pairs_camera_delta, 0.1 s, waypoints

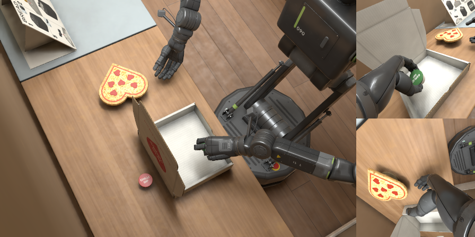R -77 -177 1588, -56 82 -11, 7 19 98, 71, tips 15 3 124, 21 90 126, 4 89 126, -12 90 122, -27 88 109. L 96 90 1445, -31 15 94, 95 2 31, 36, tips 14 -19 124, 24 -70 125, 6 -70 125, -10 -42 56, -22 -41 51. Base. Camera 1464, 7 -41 -91

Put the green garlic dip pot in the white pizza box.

R: position x=-8 y=-16 z=+14 rotation rx=+0.3 ry=+4.6 rz=+6.0 thumb thumb_x=+0 thumb_y=+0 thumb_z=+0 index index_x=+0 index_y=+0 index_z=+0 middle middle_x=+0 middle_y=+0 middle_z=+0 ring ring_x=+0 ring_y=+0 ring_z=+0 little little_x=-1 little_y=+4 little_z=-1 | L: position x=+10 y=+10 z=+3 rotation rx=-6.1 ry=+5.6 rz=-1.0 grip=-14 thumb thumb_x=+2 thumb_y=-21 thumb_z=-4 index index_x=-1 index_y=+12 index_z=-3 middle middle_x=+0 middle_y=+10 middle_z=-3 ring ring_x=+0 ring_y=+1 ring_z=+1 little little_x=+0 little_y=+0 little_z=+0 | base forward=+0 left=+0 turn_left=+0.0
